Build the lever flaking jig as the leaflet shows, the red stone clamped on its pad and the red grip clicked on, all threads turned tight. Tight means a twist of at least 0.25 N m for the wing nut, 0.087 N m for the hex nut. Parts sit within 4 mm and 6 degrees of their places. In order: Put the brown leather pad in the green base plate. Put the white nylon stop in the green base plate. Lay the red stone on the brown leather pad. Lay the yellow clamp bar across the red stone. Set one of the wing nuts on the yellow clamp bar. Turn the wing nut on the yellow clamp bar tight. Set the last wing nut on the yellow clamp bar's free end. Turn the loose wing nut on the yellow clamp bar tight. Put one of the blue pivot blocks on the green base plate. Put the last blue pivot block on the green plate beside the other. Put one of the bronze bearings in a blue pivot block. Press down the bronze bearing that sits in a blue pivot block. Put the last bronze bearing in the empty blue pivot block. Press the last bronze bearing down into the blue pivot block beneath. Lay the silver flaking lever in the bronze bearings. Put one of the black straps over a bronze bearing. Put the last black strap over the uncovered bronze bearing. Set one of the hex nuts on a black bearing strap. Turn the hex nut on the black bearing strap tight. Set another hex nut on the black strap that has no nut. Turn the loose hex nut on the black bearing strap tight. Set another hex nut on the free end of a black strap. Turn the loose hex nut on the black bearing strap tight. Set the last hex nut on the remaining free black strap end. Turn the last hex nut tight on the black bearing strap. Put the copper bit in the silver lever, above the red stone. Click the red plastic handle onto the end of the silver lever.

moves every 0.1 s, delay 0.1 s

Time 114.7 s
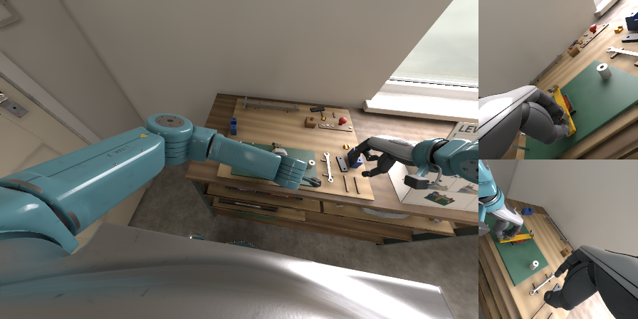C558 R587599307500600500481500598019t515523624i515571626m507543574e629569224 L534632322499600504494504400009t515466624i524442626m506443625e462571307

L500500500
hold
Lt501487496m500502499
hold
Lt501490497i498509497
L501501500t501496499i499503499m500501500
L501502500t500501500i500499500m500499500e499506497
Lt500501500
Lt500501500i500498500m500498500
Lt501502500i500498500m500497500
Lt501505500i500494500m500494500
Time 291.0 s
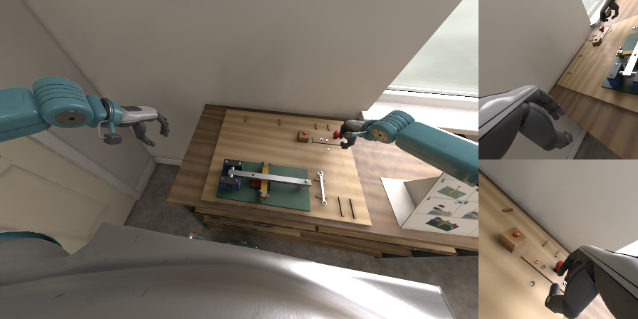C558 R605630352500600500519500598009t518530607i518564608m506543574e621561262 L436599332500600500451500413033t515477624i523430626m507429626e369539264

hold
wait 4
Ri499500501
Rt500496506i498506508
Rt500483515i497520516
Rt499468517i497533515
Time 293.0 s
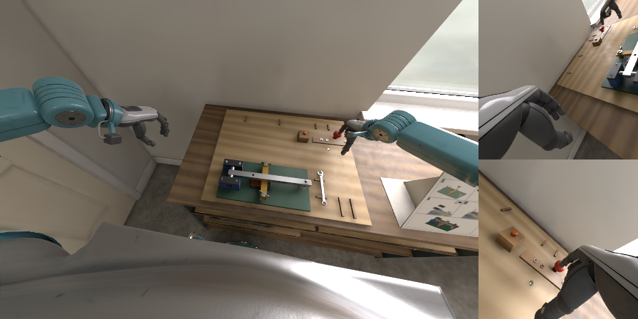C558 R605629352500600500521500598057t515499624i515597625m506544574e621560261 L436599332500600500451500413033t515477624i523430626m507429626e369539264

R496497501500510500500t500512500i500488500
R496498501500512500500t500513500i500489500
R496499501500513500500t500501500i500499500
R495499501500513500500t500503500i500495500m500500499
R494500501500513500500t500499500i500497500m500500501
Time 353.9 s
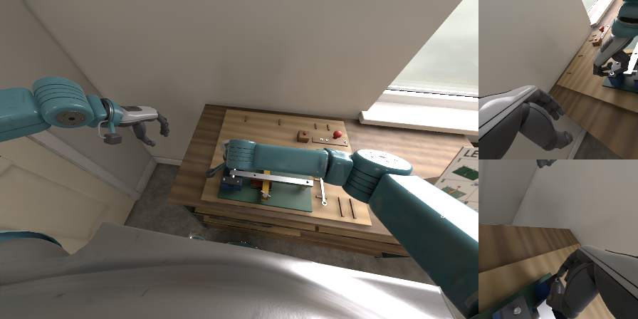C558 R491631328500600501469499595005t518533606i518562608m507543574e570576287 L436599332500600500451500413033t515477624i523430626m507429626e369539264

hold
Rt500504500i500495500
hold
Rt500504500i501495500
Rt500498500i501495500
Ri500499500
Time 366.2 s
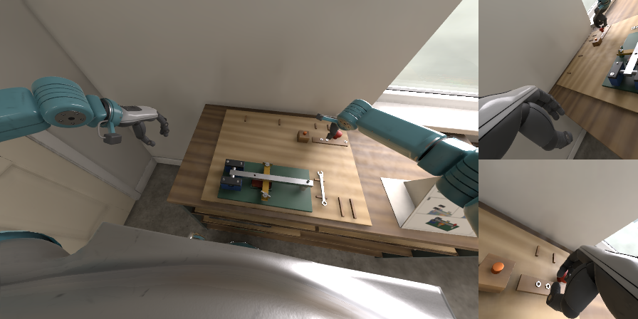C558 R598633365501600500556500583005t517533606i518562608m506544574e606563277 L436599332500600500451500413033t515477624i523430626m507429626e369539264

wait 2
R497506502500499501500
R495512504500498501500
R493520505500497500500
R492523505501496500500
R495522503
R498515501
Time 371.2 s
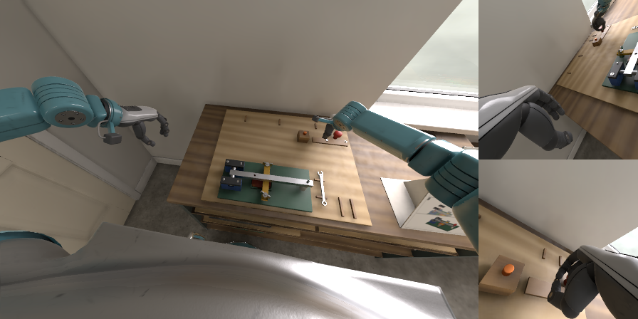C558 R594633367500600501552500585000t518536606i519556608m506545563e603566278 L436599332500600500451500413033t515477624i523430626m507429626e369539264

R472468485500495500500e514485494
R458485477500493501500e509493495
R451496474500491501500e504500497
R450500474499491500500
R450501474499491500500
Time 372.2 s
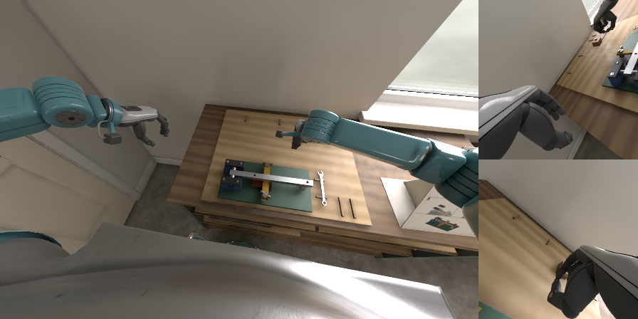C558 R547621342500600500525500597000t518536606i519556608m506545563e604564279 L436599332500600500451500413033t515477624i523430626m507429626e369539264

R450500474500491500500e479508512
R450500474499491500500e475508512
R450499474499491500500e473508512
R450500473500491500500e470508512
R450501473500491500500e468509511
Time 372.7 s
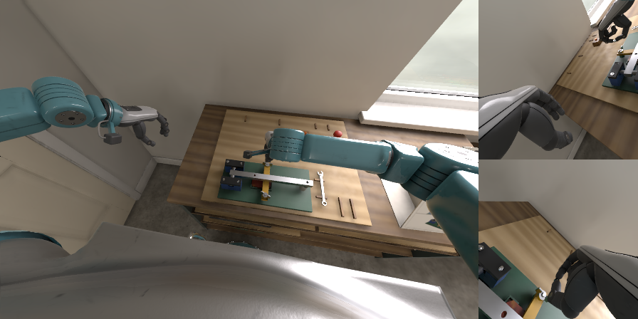C558 R521621327500600500509500600000t518536606i519556608m506545563e590568285 L436599332500600500451500413033t515477624i523430626m507429626e369539264

R450500474500491501500e465508510
R450499474499491501500e463508509
R451500474500491500500e461507507
R454502476500492500500e462506505
R460504479500493500500
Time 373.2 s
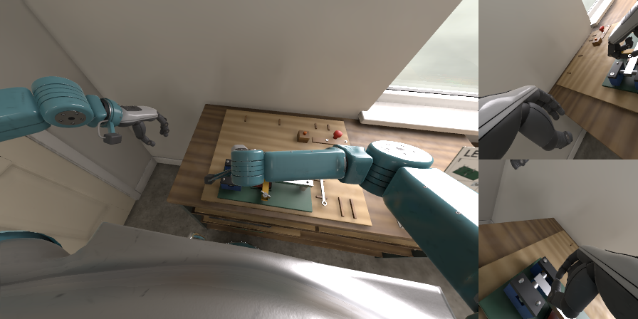C558 R495622314500600500493500600000t518536606i519556608m506545563e571572289 L436599332500600500451500413033t515477624i523430626m507429626e369539264

R474507486500495500500
R488509494
R496507498
hold
hold
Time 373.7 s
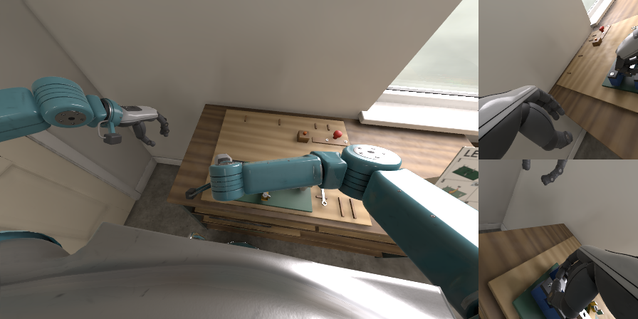C558 R488625310500600500489500599000t518536606i519556608m506545563e564575289 L436599332500600500451500413033t515477624i523430626m507429626e369539264

hold
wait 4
R500502500
R501505501
R501506501
R500506501
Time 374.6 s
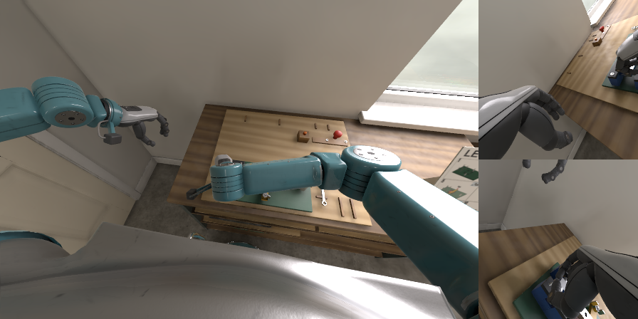C558 R488626310500600500489500599000t518536606i519556608m506545563e565575288 L436599332500600500451500413033t515477624i523430626m507429626e369539264

R500506500
R500506500
R500506500
R500506500t501506498
hold
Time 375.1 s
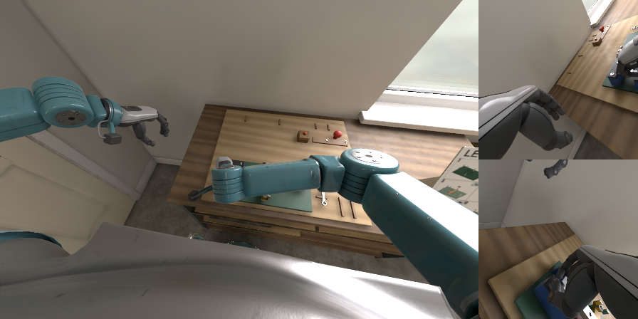C558 R488629310500600500489500599000t518536606i519556608m506545563e565577287 L436599332500600500451500413033t515477624i523430626m507429626e369539264

hold
R500500500
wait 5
R500500500501508500500
R500501500501515500500e487513492
R500501500500519500500e483519488
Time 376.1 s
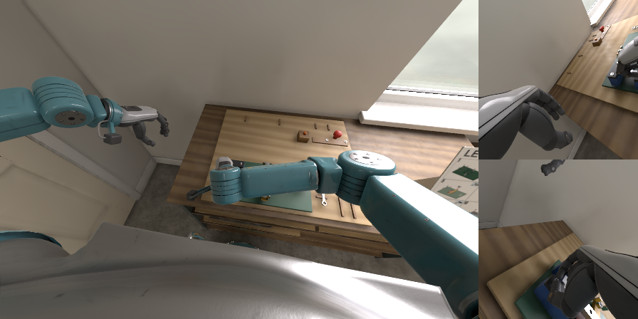C558 R488629310499600501499499600000t518536606i519556608m506545563e562579286 L436599332500600500451500413033t515477624i523430626m507429626e369539264

R500501499500519500500
R500501500500519500500
R500501500500519500500
R500501500500517500500
R500501500500515500500
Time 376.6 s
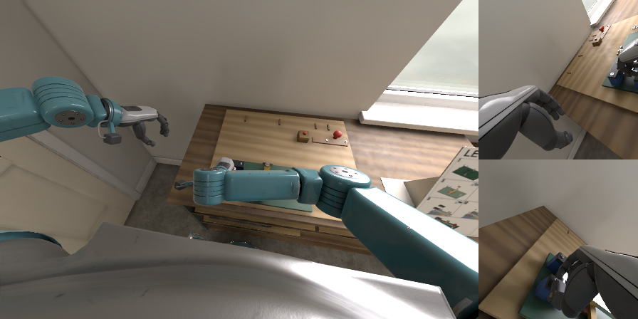C557 R488629310499600501532500595000t518536606i519556608m506545563e553585282 L436599332500600500451500413033t515477624i523430626m507429626e369539264

R500500500500509500500
hold
R500499500
R500498500
hold
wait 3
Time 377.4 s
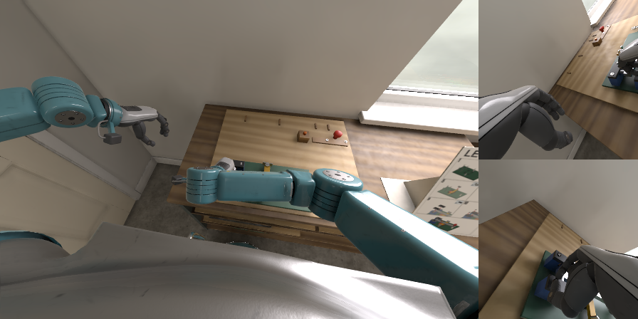C558 R488629310499600501539500592000t518536607i519556608m506545563e551585281 L436599332500600500451500413033t515477624i523430626m507429626e369539264

hold
Rt501503498i501496498
Rt500499500i500499500
Ri500501500
Rt500498500i500502500
Rt500497500i500503500
Ri499505500m500499505
Rm500498507
Rm500498508
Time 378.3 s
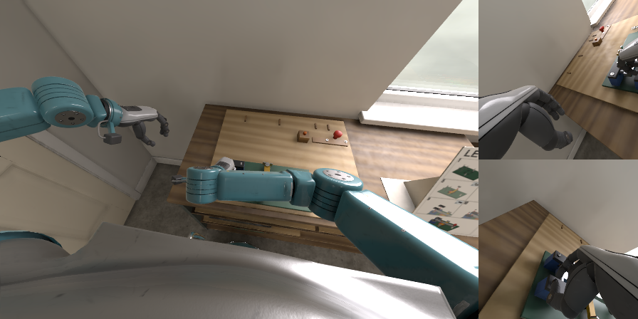C558 R488629310499600501539499592005t518533607i518560608m506544565e551585281 L436599332500600500451500413033t515477624i523430626m507429626e369539264

Rm500500506
R501500500500499500500m500500502
R502500500500497499500m500500502
R503500499500493499500m500500502
R504500499500489500500
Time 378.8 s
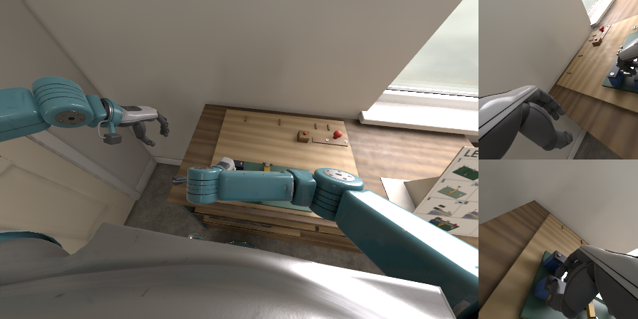C558 R489629310500600501537499593005t518532607i518562608m506543573e553585281 L436599332500600500451500413033t515477624i523430626m507429626e369539264

R506501499499485500500m500501501
R506501499499486500500
R504501499500490500500
R502500500500495500500e507495503
R501500500
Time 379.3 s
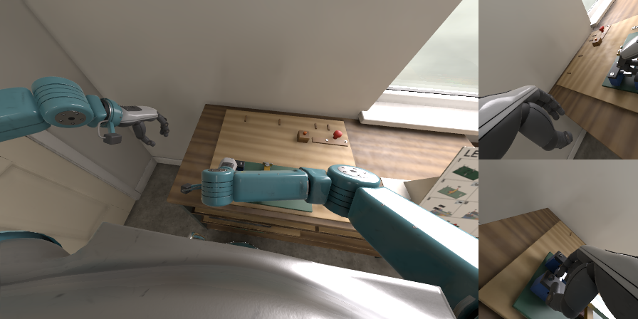C558 R491629309500600500516500599006t518532607i518562608m506543574e561583283 L436599332500600500451500413033t515477624i523430626m507429626e369539264

hold
hold
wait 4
R501500504500499500500
R501500507
R490501507
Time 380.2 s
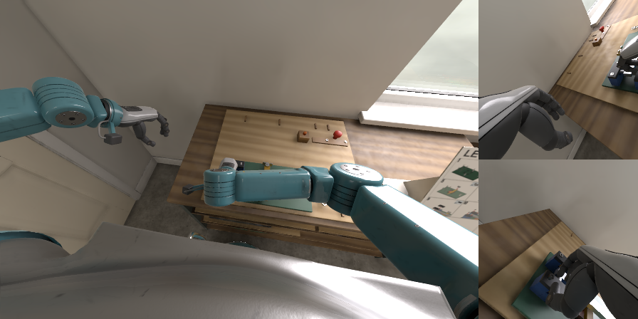C558 R491629310500600500515500599006t518532607i518562608m506544574e561583284 L436599332500600500451500413033t515477624i523430626m507429626e369539264

R479501504
R480500496
R492500490
R510500489
R523500494e522500501
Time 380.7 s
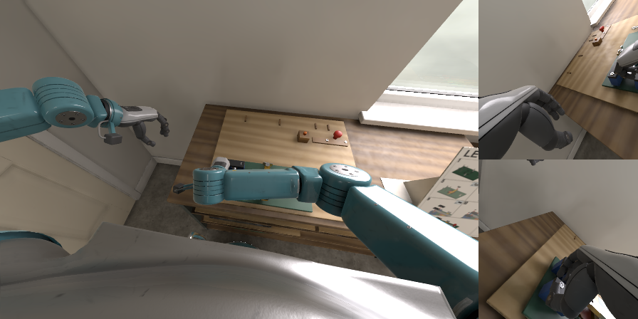C558 R486629309500600500515500599006t518532607i518562608m506544574e557584282 L436599332500600500451500413033t515477624i523430626m507429626e370539264

R520501503
R507500511i500498499
R489500512
R478500506
R481499496
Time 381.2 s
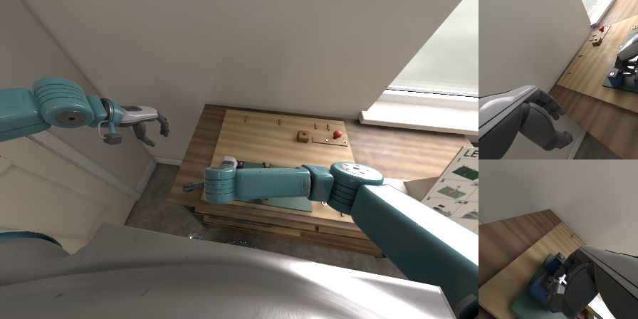C558 R490630311501600500515500599007t517531607i518562608m506544574e559583284 L436599332500600500451500413033t515477624i523430626m507429626e369539264

R492500490t502502499
R510501489t500501499
R522500494e522501501
R521501503i500499500e519497503
R508500511
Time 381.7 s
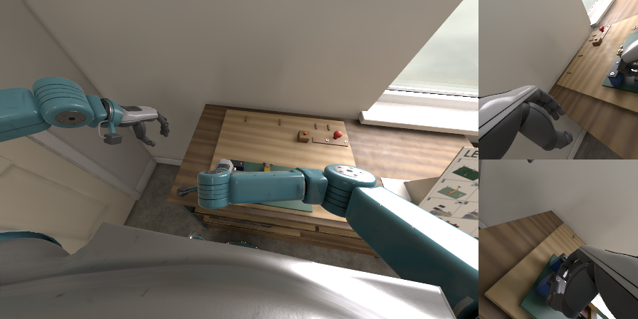C558 R490629308500600500515500599005t518533606i518562608m506544574e559584283 L436599332500600500451500413033t515477624i523430626m507429626e370539264

R489500511
R478500506
R480499497
R492500491t503501500
R510501489t501500500
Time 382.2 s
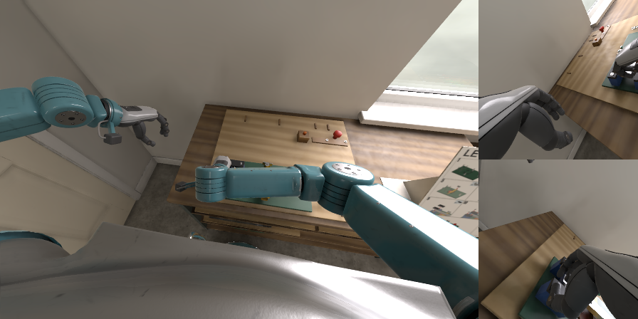C557 R486629311500600500515500599006t517532606i518562608m506544574e555583283 L436599332500600500451500413033t515477624i523430626m507429626e369539264

R522500493
R520501503
R507500511e507495504
R490500512e490494505
R478500506e479496502
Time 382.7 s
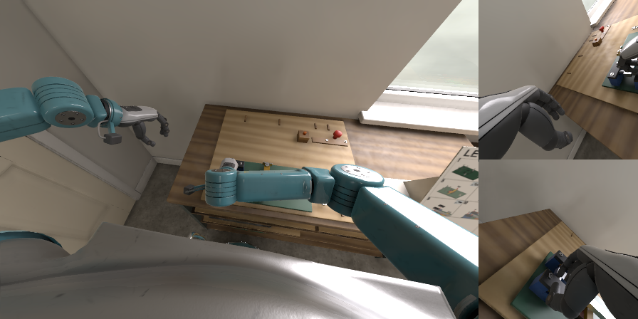C557 R491629310500600500515500599006t518532606i518562608m506544574e561583283 L436599332500600500451500413033t515477624i523430626m507429626e369539264

R480499496t501501500
R491500490t503502499
R509501489t501501500
R522500494
R520501503
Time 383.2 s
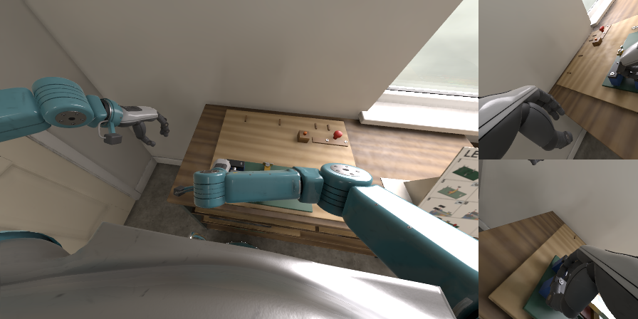C558 R488629308500600500515500599006t518533606i518563609m506544574e559584283 L436599332500600500451500413033t515477624i523430626m507429626e370539264

R508500511
R490500512
R478500506e478496503
R480499496
R491500490
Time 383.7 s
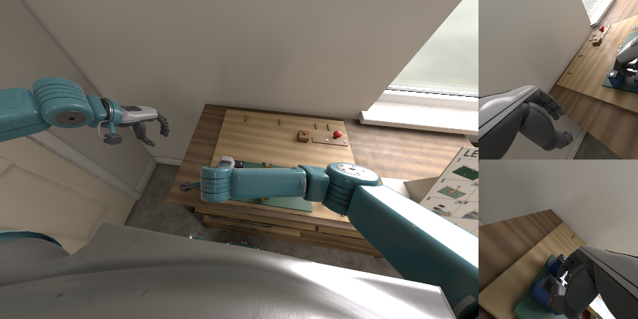C557 R486629312500600500515500599006t517531607i518562608m506544574e555582284 L436599332500600500451500413033t515477624i523430626m507429626e369539264

R509501489
R522500494
R521500503
R508500510
R489500511
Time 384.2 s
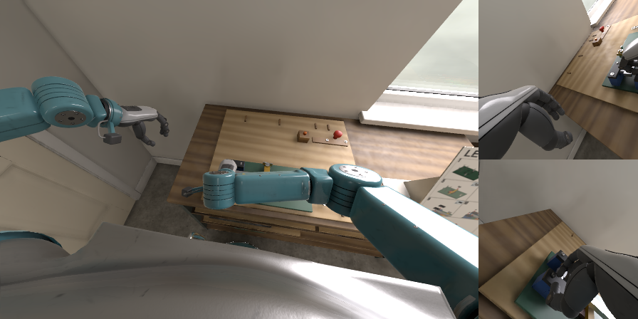C557 R492629310500600500515500599005t518532607i518562608m506544574e561583283 L436599332500600500451500413033t515477624i523430626m507429626e369539264

R477500506e478496503
R480500497e481498501
R492500490t502502499
R510500489
R522500494
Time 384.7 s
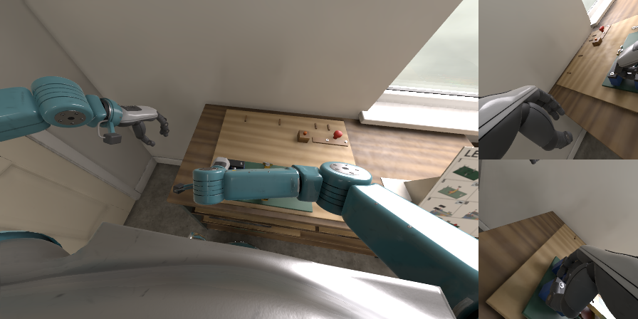C558 R486629309500600500515500599005t518532607i518562608m506544574e557583283 L436599332500600500451500413033t515477624i523430626m507429626e369539264

R521501503
R508500510
R489500511
R478500506
R480500497t501501500e482498500
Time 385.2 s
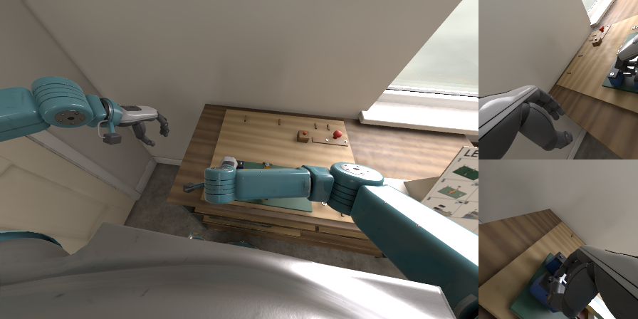C558 R489630311501600500515500599007t515531607i518562608m506544574e557583283 L436599332500600500451500413033t515477624i523430626m507429626e369539264

R492500490
R510500489
R522500494
R520501503
R508501511
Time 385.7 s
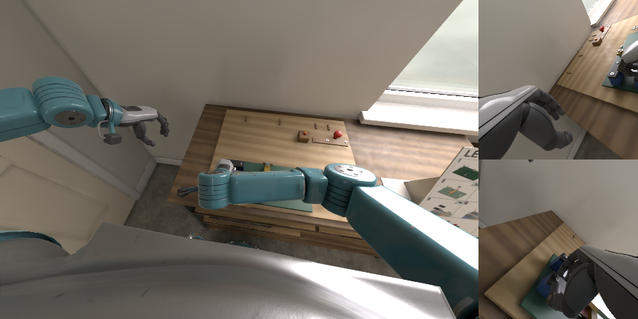C558 R491630308500600500515500599005t518533607i518562608m506544574e561584283 L436599332500600500451500413033t515477624i523430626m507429626e369539264

R490500511
R478500506e479496503
R480499496
R492500490
R509501489
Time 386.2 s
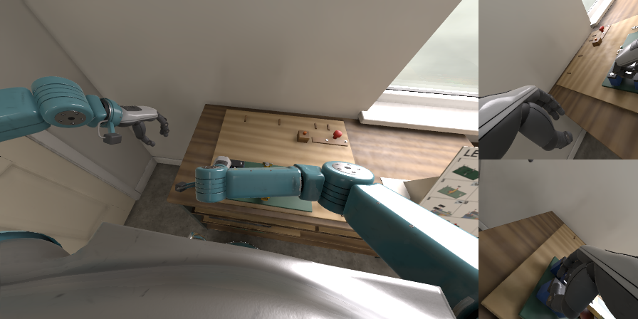C558 R485630310500600500515500599005t517532607i518562608m506544574e555583283 L436599332500600500451500413033t515477624i523430626m507429626e369539264

R522500493
R520501499
R508500504
R500500505
hold
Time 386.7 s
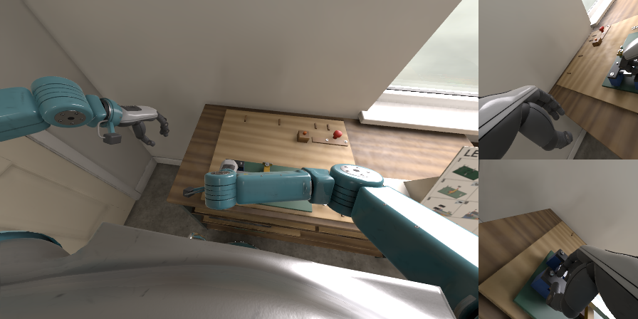C558 R491630309500600500515500599005t517533607i518562608m506544574e561583283 L436599332500600500451500413033t515477624i523430626m507429626e369539264

hold
hold
hold
hold
hold
R501499504
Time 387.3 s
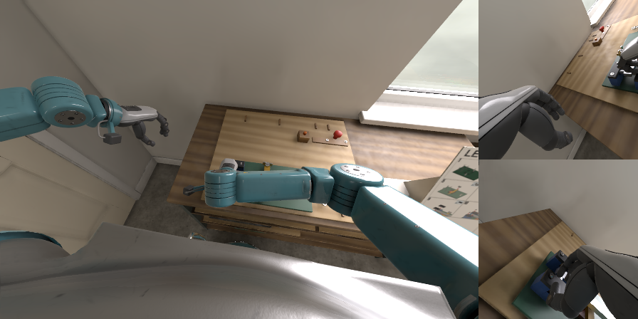C558 R491630309500600500515500599005t517533607i518562608m506544574e561583283 L436599332500600500451500413033t515477624i523430626m507429626e369539264

R500499508
R490499509
R479500505e480496502
R480499496500500501500e482498500
R489499490t505502499e492501498
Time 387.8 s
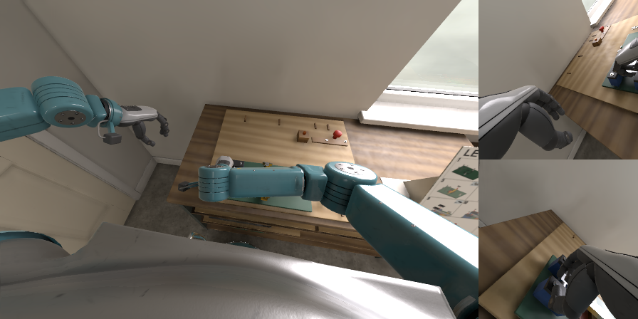C557 R486629312500600500515500599007t515531607i518562608m506544574e557583284 L436599332500600501451500413033t515477624i523430626m507429626e369539265

R509501489t502501499e509503498
R523500493
R521500503
R507500512t499500500
R489500513
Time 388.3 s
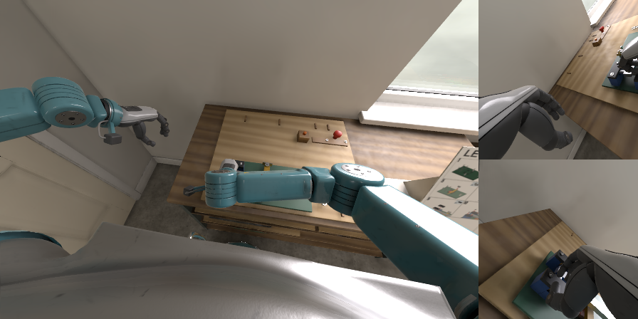C557 R491630310500600500515500599005t518533606i518562608m506544574e561583283 L436599332500600500451500413033t515477624i523430626m507429626e369539264

R478500506
R480499496
R488499490t507501499
R508501489e508501500
R522500493t501500500
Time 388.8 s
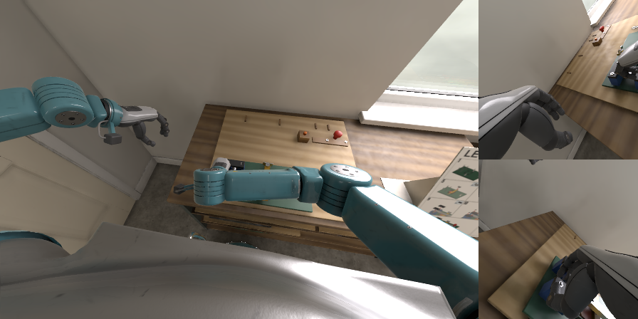C558 R487630309499600500515500599006t518532606i518562608m506544574e557583283 L437599332500600500451500413033t515477624i523430626m507429626e370539264

R521500503
R508500511
R489500512
R478500507
R480499497
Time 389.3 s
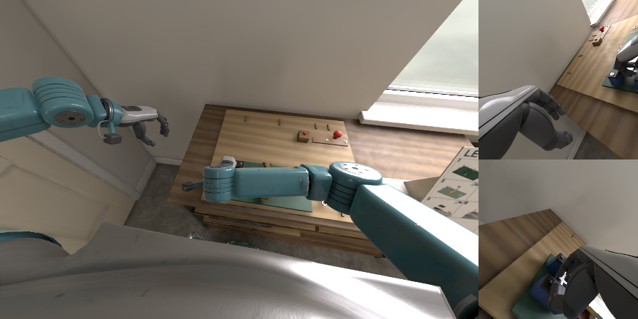C557 R488630312500600499515501599007t514531607i518562608m506544574e557583284 L436599332500600501451500413033t515477624i523430626m507429626e369539265

R490499490
R509500488
R522500493e521500501
R521501503
R508501512
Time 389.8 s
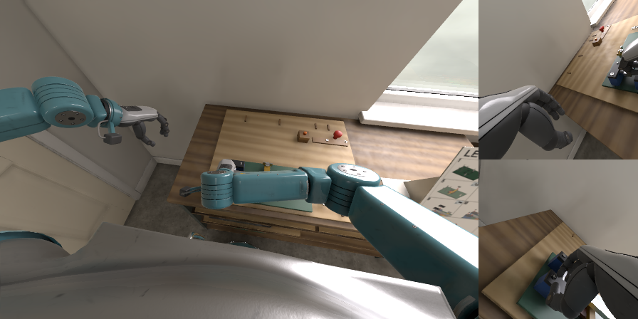C557 R491629308500600500515500599006t518532607i518562608m506544574e559583283 L436599332500600500451500413033t515477624i523430626m507429626e369539264

R490500512
R478500506
R479500496
R486500489
R506501490
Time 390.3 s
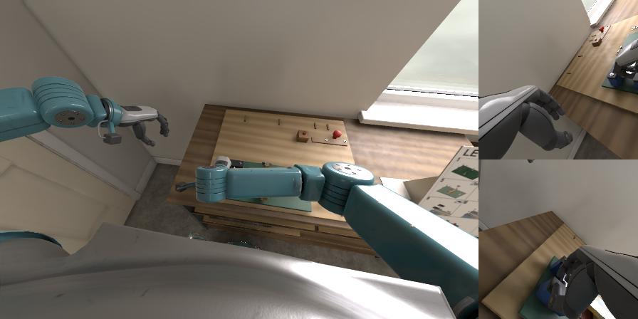C558 R485630310500600500515500599006t517532607i518562608m506544574e556583283 L436599332500600500451500413033t515477624i523430626m507429626e369539264

R522500493e521500501
R521500503
R508500511
R489500512
R478500507
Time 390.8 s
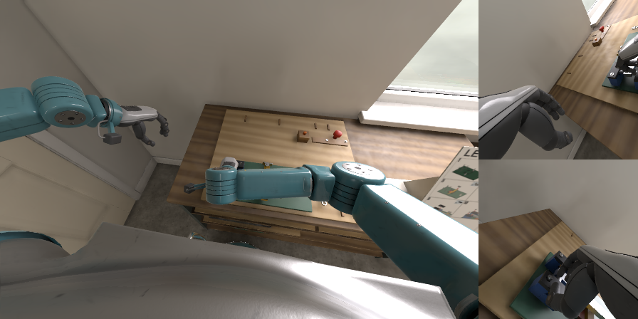C558 R491630311500600500515500599006t518532607i518562608m506544574e561582284 L436599332500600500451500413033t515477624i523430626m507429626e369539264

R480499496
R487499490
R508501489t503501499
R522500493
R520500503t500501500e518497502
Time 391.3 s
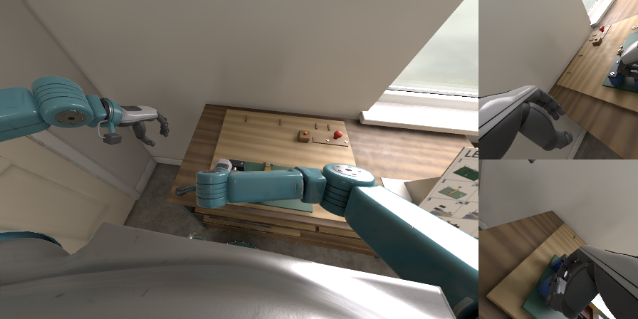C558 R490629308500600500515500599006t518532606i518562608m506544574e560584283 L436599332500600500451500413033t515477624i523430626m507429626e369539264

R507500512t499500500e507494504
R489500512e490495503
R478500506e478498501
R480499496t502500500e481500499
R487500489t508500501
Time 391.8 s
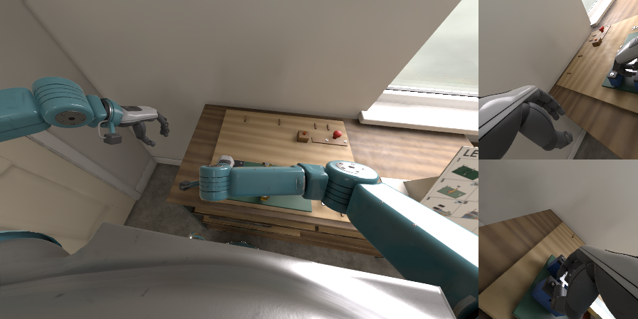C557 R487630312501600500516500599005t508533606i518562608m506544574e556582284 L436599332500600500451500413033t515477624i523430626m507429626e369539265

R500499487t510500501
R519500493t504500500
R520500503t501500500
R508501511t499500500
R489500512t499500500
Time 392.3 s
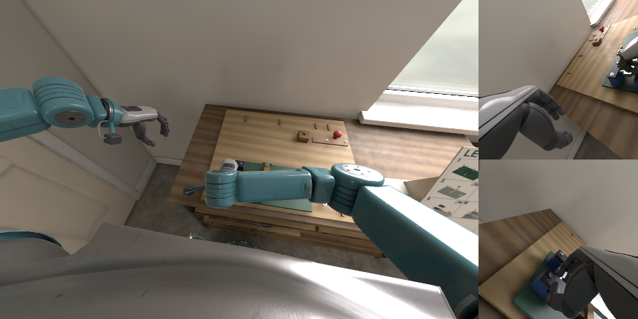C558 R491630311500600500515500599005t518532607i518562608m506544574e561583283 L436599332500600500451500413033t515477624i523430626m507429626e369539264

R478500506
R480499496e481498501
R487499489t508501500
R505500489
R521500493t502500500
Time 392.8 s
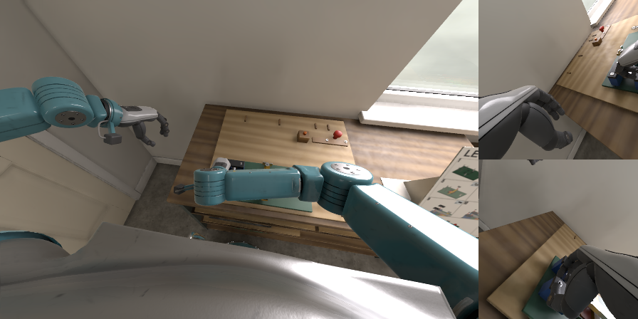C558 R487630309500600500515500599005t518533607i518562608m506544574e558583283 L437599332500600500451500413033t515477624i523430626m507429626e370539264

R519500499t500500499
R507501504t499500500
hold
R500500502
hold
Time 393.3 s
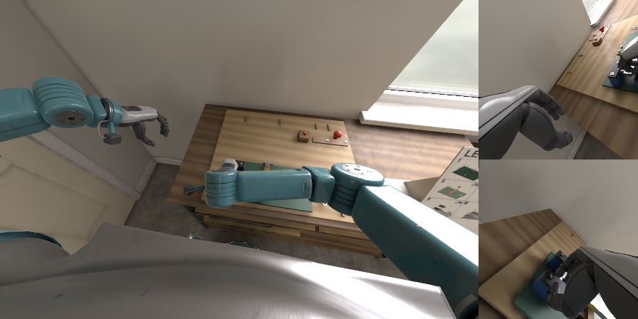C558 R491630309500600500515500599005t518533607i518561608m506544574e562583283 L436599332500600500451500413033t515477624i523430626m507429626e370539264

hold
hold
hold
hold
R499500500500498500500
R498501501500496500500
